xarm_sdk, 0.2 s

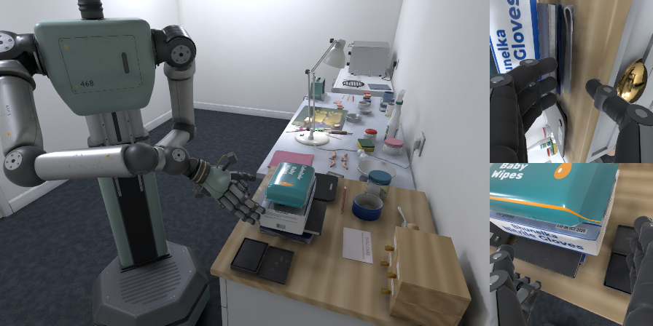R 533 298 137, 24 81 -53, 92 -37 -14, 126, tips 0 -75 145, 23 74 147, 0 74 147, -23 74 147. L 424 310 43, 64 64 -43, -30 -30 -90, 32, tips 0 26 145, 23 -24 147, 0 -24 147, -23 -24 147. Camera 1146 -8 611, -80 37 -48, 42 91 0
right.set_servo_cartesian([532.7, 297.9, 136.6, -164.8, -56.6, 55.2])
right.set_gripper_position(850)
right.move_thumb(0.0, -75.3, 145.1)
right.move_index(23.0, 73.7, 146.7)
right.move_middle(0.0, 73.7, 146.7)
right.move_ring(-23.0, 73.7, 146.7)
left.set_servo_cartesian([424.0, 309.6, 43.0, -115.3, 0.3, -44.9])
left.set_gripper_position(214)
left.move_thumb(0.0, 25.6, 144.8)
left.move_index(23.0, -23.8, 146.6)
left.move_middle(0.0, -23.8, 146.6)
left.move_ring(-23.0, -23.9, 146.6)

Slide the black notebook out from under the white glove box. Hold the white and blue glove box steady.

right.set_servo_cartesian([534.0, 308.7, 130.4, -164.7, -56.5, 54.6])
right.move_index(23.0, 73.6, 146.8)
right.move_middle(0.0, 73.6, 146.8)
right.move_ring(-23.0, 73.6, 146.8)
left.set_servo_cartesian([441.4, 323.2, 47.1, -115.3, 0.3, -44.9])
left.set_gripper_position(211)
left.move_thumb(0.0, 25.6, 144.9)
left.move_index(23.0, -23.6, 146.7)
left.move_middle(0.0, -23.6, 146.7)
left.move_ring(-23.0, -23.6, 146.7)
